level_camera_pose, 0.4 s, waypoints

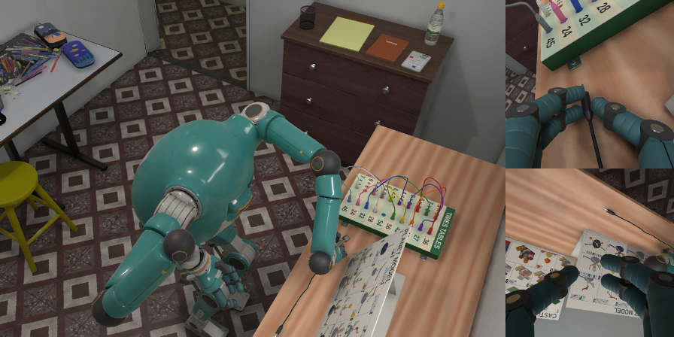R -41 1113 636, 51 86 -4, -1 4 100, 22, tips 0 -20 145, 12 19 146, -12 19 146. L 300 1416 1021, 38 54 75, 60 47 -65, 6, tips 0 10 144, 12 -13 147, -12 -14 147. Base. Camera 2193, 0 72 69, 100 0 0
R490778409551586496499504600022t500500500i500500500m500500500 L575854505538554575560547435006t500500500i500500500m500500500 B500500500

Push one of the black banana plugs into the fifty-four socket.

R490778409550586496499504600023m500499499 L575856505537555575561547436004t500503502i500507500m500500499
